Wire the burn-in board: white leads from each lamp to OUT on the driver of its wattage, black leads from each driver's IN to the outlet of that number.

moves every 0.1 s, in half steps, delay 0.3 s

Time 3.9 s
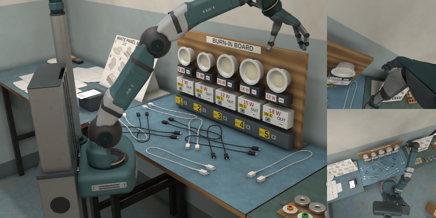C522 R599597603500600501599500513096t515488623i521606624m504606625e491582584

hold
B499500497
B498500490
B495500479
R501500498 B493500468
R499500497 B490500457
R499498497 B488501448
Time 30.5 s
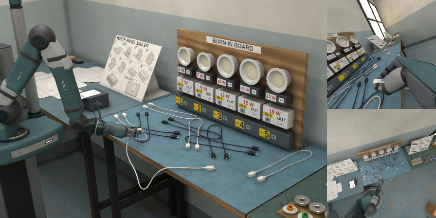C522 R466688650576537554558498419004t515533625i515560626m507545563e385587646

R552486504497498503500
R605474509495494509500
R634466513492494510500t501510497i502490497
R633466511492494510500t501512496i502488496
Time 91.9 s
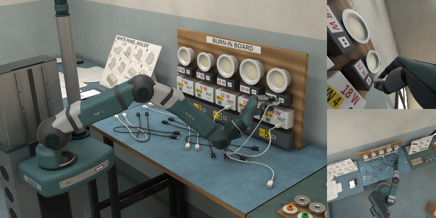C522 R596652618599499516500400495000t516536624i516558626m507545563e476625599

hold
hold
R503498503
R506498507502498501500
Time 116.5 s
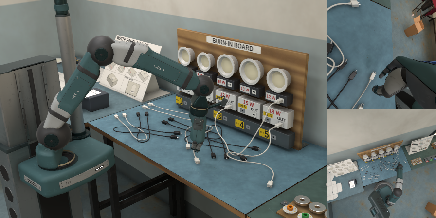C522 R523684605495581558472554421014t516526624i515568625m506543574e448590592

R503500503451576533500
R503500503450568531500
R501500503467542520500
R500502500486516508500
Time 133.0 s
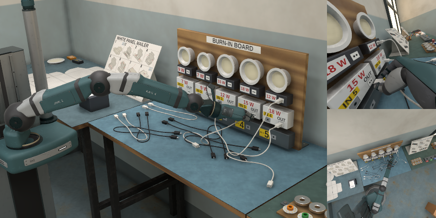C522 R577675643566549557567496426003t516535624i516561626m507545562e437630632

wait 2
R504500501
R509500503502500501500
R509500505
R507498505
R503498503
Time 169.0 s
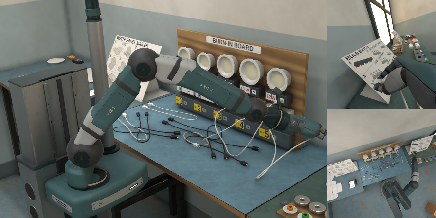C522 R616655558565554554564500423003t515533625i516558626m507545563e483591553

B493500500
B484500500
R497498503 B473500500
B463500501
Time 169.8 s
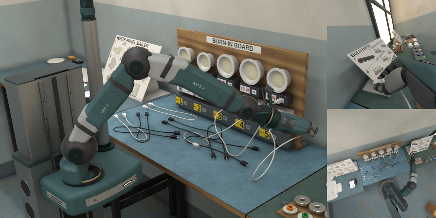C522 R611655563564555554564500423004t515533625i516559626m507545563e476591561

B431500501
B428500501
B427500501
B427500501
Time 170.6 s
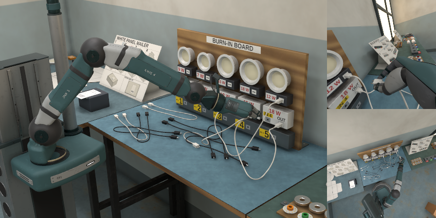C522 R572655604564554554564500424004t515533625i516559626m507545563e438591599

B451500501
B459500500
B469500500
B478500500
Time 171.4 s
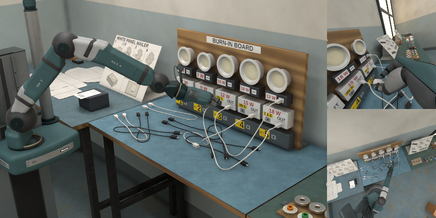C522 R544654632564554554565499424004t515533625i516559626m507545563e410591627

hold
hold
hold
B503500500
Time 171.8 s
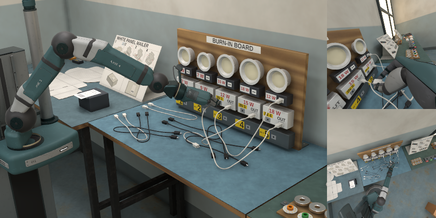C522 R543655633564554554565500424004t515533625i516559626m507545563e410591628

B513500500
B525500500
B531500500
B526500500
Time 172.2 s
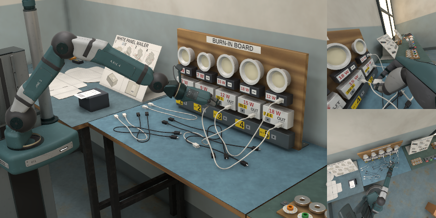C522 R543654633564554554565499424004t515533625i516559626m507545563e410591628

hold
hold
hold
hold
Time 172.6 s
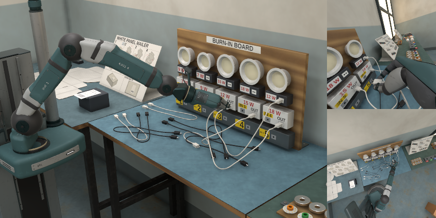C522 R551655625564555554565500424004t515533625i516559626m507545563e417591620

hold
hold
hold
hold
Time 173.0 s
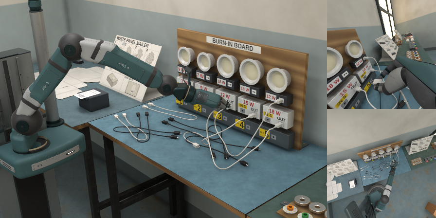C522 R551655625564555554565500424004t515533625i516559626m507545563e418591620

R545470521497496503500
R591446542495490507500
R599460554495490507500t502512497i502489497
R579490553497490503500t502514496i502487496
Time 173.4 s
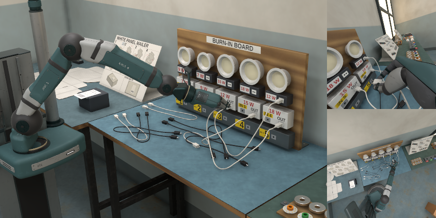C522 R552654626564555554565500424004t515533625i516559626m507545563e418591620

R557512547t502515495i502485495
R545522540500494500500t502517495i502482494
R534518530t503518494i503481493
R525508520501498498500t502516495i503483494
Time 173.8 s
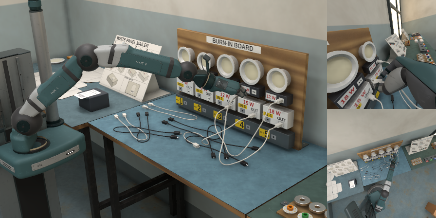C522 R569648637557559557570500429004t515533625i516559626m507545563e430602623

R515502512t502515495i502485494
Rt501510497i500489496
hold
hold
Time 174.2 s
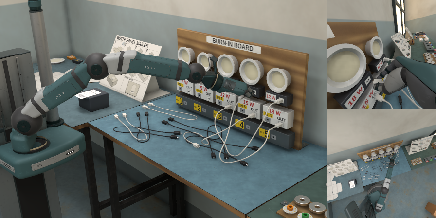C522 R576651642556559558572500431003t516533625i517558626m507545563e436611625

Ri502490497
hold
hold
hold
hold
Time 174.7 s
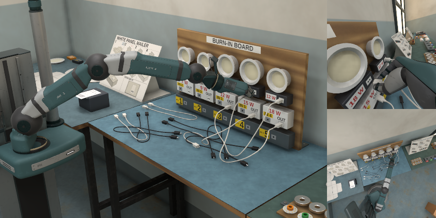C522 R576651643556558559572500431004t515532625i516558626m507545563e437612626

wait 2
R506496502498498506500
R511492504496498511500
R509494505
R505498504499498504500t501511497i501488496
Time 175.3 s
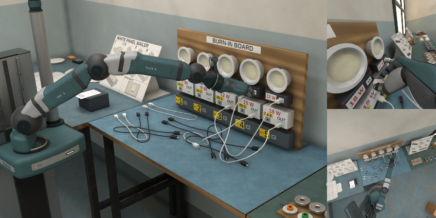C522 R576651643556558559572500431004t516533625i516559626m507545563e437612626

R503498503i501489496
R505500504
R505500504
hold
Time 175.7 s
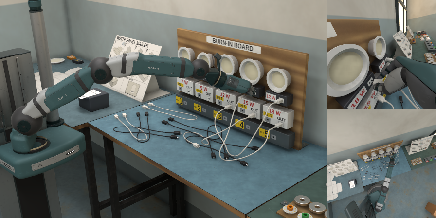C522 R578651644552562558573502432004t516533625i516559626m507545563e440616626

R503500503
hold
hold
R501500503t502512496i502487496
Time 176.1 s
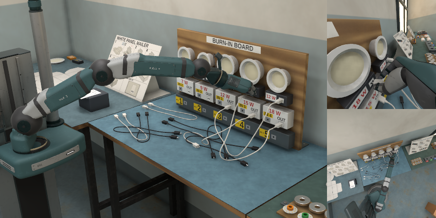C522 R579650644552563558573502432004t515533625i516559626m507545563e440618626

Rt502514496i502486495
Rt502516495i503484494
Rt502518494i503482493
Rt503519493i504480492
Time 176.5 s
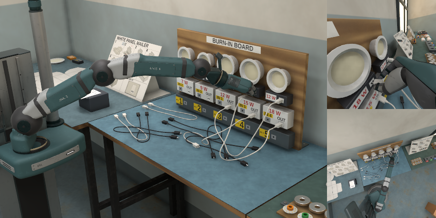C522 R579651645552563558573503432004t515533625i516559626m507545563e441618626

Rt503520493
hold
Ri501479492
hold
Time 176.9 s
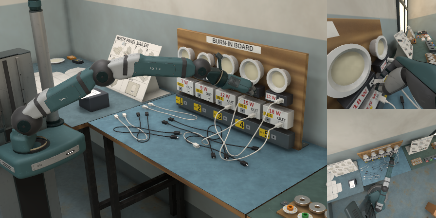C522 R579651645552563558573503432003t515533625i516558626m507545563e441618626

hold
hold
R499498508
R498500512499498497500t502527489i498472486
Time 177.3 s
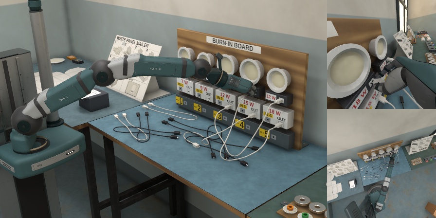C522 R579651644552563558573503432002t516534624i522558627m507545563e441618626

R497500514t503530487i499469484
R499502515t503530487i500468483
R499502515500498500500i505467483
R499504515t505531486
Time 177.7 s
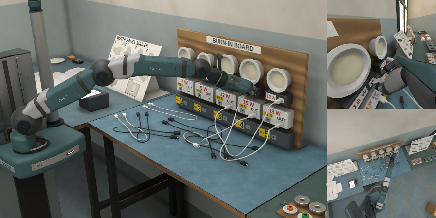C522 R579651645552562558573502432002t515535624i521559627m507545563e440618626

R498504516
R498504516
R498504516
hold
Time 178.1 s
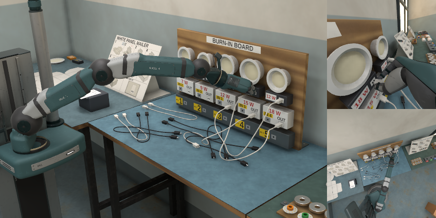C522 R579650645552562559574502432002t514534624i516559626m507545563e440617627

hold
hold
hold
hold
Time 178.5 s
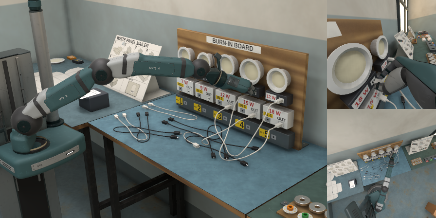C522 R578651646552562559574502432002t515535624i516559626m507545563e440617627

hold
R502506522499498502500t503530486
R505510525499496502500
R507510526
R505508525
R505506525
R505506525
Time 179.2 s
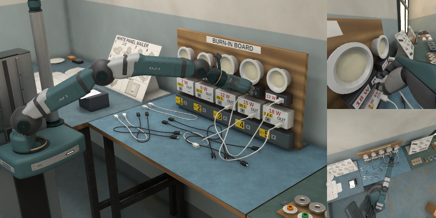C522 R579651646552562559574502433002t514535624i515560626m507545563e441618627

R507508526
R507508526
hold
R506510530500496500500
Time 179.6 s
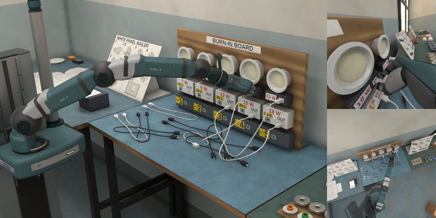C522 R579651647551562559574502433001t513536623i515561627m507545563e441619627

R505510525
hold
hold
hold
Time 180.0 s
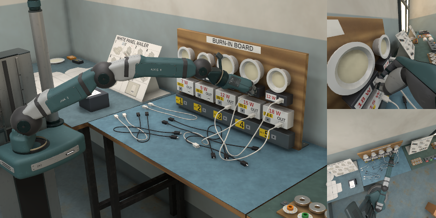C522 R580651647551562559574502433001t512536623i515561627m507545563e442620627

R505510527
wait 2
R503504514500498500500t503515495i503481494
R499500502500500500500t499500500i500499500
R493500495504504501500t500498500i500502500
R486502493509506503500t500496500i500504500
R481504487519514505500t501492500i500506499m500500502
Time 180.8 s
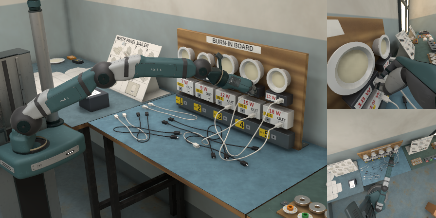C522 R580651647551562559574502433002t513536623i515561627m507545563e442620627

R479506482528520506500t502494500i500504498m500499505
R480506480533524508500i500501498m500499504
R482508485533524508500i500498499m499499507
R488506491523516506500t501500501
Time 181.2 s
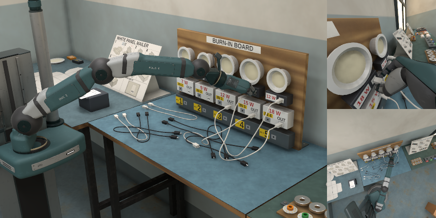C522 R577651646553559561571508430009t512532624i515567627m507545563e439616627

R494502498m500500505
R499500502
R500500504m500500502
hold
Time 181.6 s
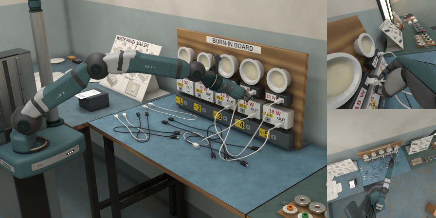C522 R574652643560548564559527424012t514528624i515567625m506543571e436611626

hold
hold
Rt500505500i500496500
hold
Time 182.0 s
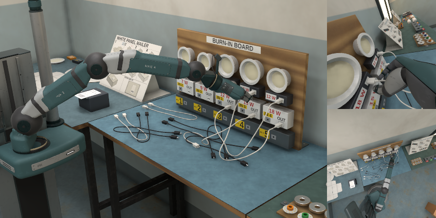C522 R574652643560548564558528424011t515528625i515566625m506543574e436611626

Rt500506500i500496500
Rt500504500i500496500
Ri500496500
Rt500503499i500498499
Rt501511496i501490497m500501499
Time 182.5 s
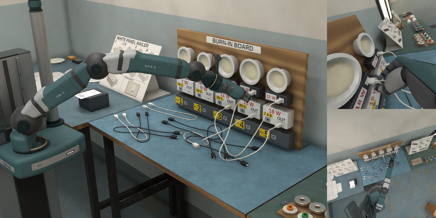C522 R574652643560548564558528424005t515533625i515563625m506543574e436611626

Rt501504499i501496499m500501500
Rt501509497i501491497m500500498
Rt502515494i503485494m500500497
hold
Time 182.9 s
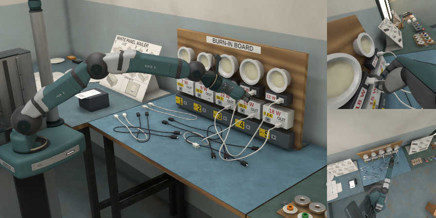C522 R574652643560548564558528424000t515540623i516556624m506544573e436611626

R503498503t501513495i502486495m500500497
R505498504t501512495i501488495m500500497
R504498506500498500500t501511496i501489496m500500497
R505496508t501509497i502491497m500500497
R507498511t501508498i501492498m500500497
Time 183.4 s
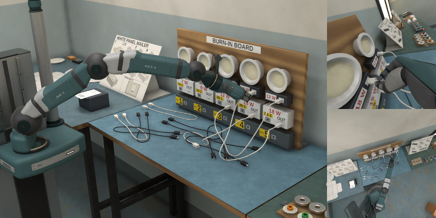C522 R575652643560548564558528424000t515541623i516556624m506544570e437611626

R507500511t501507498i501493498m500500497
R508502512t501506498i501494498m500500497
R508498512t501503499i501497499m500501498
R510500512t500501500i500499500
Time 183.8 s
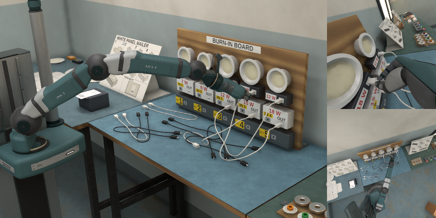C522 R575652644559549564559528424000t515541623i516555624m506544566e437612626

Rm500500501
R512498515t501500500i500500501m500499503
Rt501500500i500501500m500499504
Rt501499500m500500504
R511498517499498497500i500502501m500500503
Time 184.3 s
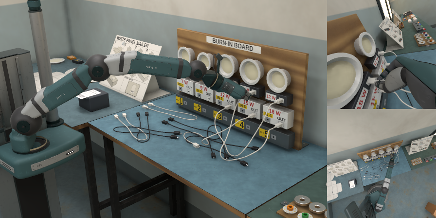C522 R575652644559549564559529424000t515541623i516554624m507545564e438613626

Rm500500503
Rt501504499i500498500
Ri500499500m500500499
Rt501503500
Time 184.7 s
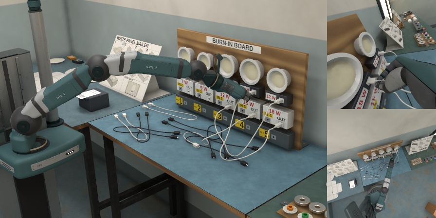C522 R575652644559549564559528424000t515539624i516554624m507544568e438613626

Rt500501500i500501500
Ri500501501m500500501
Rt500499500i500502501
Rm500500502
R510498514t501499500i500503501
R507498511t500494500i499507501m500500502
R504496506501500498500t500489500i499511501m500499503
R504494501t500489500i499512501m500499503
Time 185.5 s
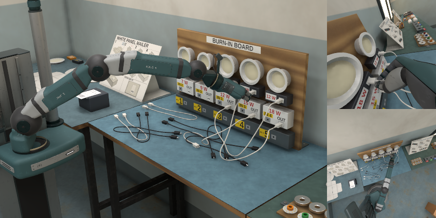C522 R575652644559549564559528424000t515539624i516555624m507544570e438613626

R500492496i499512501m499500502
R492494488500502500500i499505500
R484486481i500501500
R477478475500504500500
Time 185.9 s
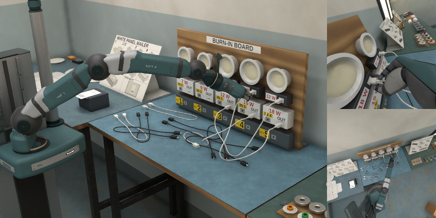C522 R575651644560548564559528424008t515530624i516563625m507543573e437612626

R468466467500504500500
R460450459500506500500
R466456466
R482476485
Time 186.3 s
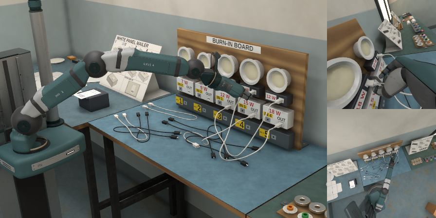C522 R573650642560548563558528423014t515527624i515568625m506543574e435608625

hold
hold
hold
B503500500
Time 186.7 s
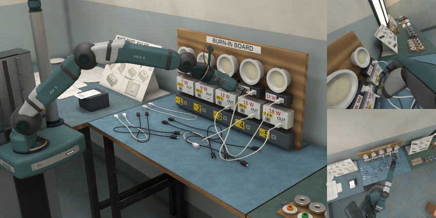C522 R567641634563548561555528422014t515527624i516568625m506543574e428600623

B512500500
B525500500
R501502496 B538500500
B549500499
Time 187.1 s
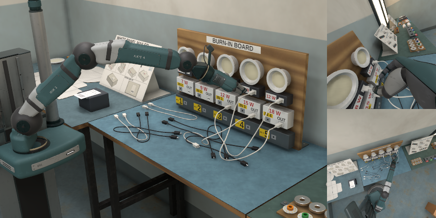C522 R567641634563548561555528422014t515527624i516568625m506543574e428600623

B557500499
B563500500
B567500500
B568500500
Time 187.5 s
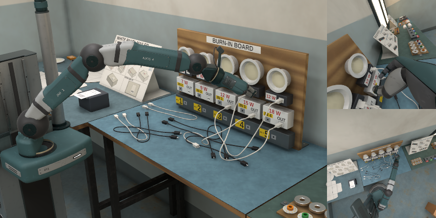C522 R577641624563548561555528421014t515527624i516568625m506543574e438600613

B565500499
B559500499
B551500500
B541500500
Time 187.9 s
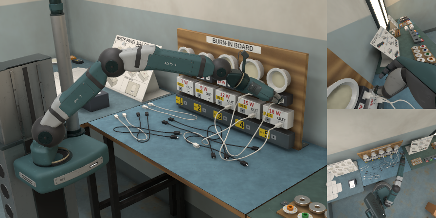C522 R593641608563548561555528421014t515527624i516568625m506543574e457600594

B529500500
B515500500
hold
hold
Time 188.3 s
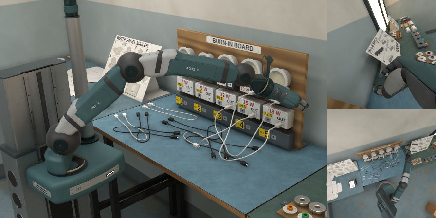C522 R611641589562548561555528421014t515527624i516568625m506543574e472600578

hold
hold
R456472516514508520500
R409444532527516542500
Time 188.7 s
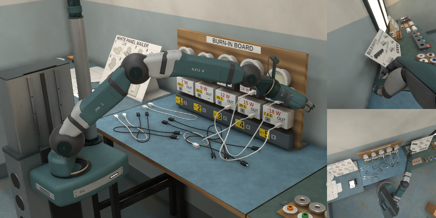C522 R613641587563548561555528421014t515527624i516568625m506543574e475600576

R380428543531524554500
R379438545530526558500
R381456552526530563500
R375472560521532565500
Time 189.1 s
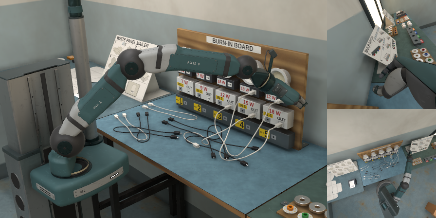C522 R605636590559551562546542422014t515527624i516568625m506543574e470595577

R379498568515534569500
R386522573507534569500
R395548576499532566500
R404564575492530561500
